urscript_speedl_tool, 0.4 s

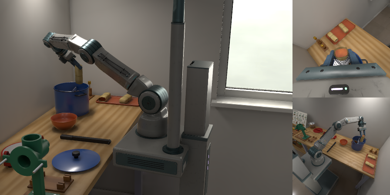R -392 468 2007, 54 74 41, 60 0 -80, 44. Base. Camera 1590, 0 31 95, 100 -1 0

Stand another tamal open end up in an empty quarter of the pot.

speedl(in_tool([-0.106, -0.001, 0.115, -0.02, 0.02, 0.01]), a=5)
rq_move(175)
set_base([0.000, 0.000, 0.000])
